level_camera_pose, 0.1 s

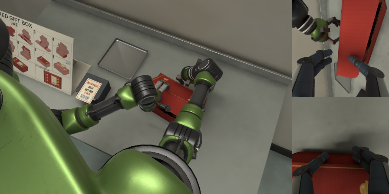R 181 1077 606, 11 98 15, 90 -3 -44, 60, tips 0 -39 146, 12 38 147, -12 38 147. L 44 954 505, 42 68 61, -39 74 -55, 40, tips 0 29 145, 12 -28 146, -12 -28 146. Base. Camera 1147, -2 89 45, 100 2 0
R545769401511598515590497456060t500500500i500500500m500500500 L511738376542568561461574445040t500500500i500500500m500500500 B500500500

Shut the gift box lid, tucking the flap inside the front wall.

R545769401510598515590497458060 L512742378542568560461573444041t500502500m500501500
